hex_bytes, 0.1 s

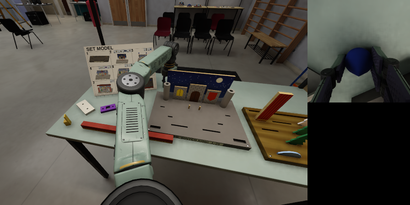R 90 471 654, 0 100 0, 75 0 -66, 40. Base. Camera 468, 0 69 73, 100 0 0

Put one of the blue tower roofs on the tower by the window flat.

7EB8106F38017FF7E4BEE800800800
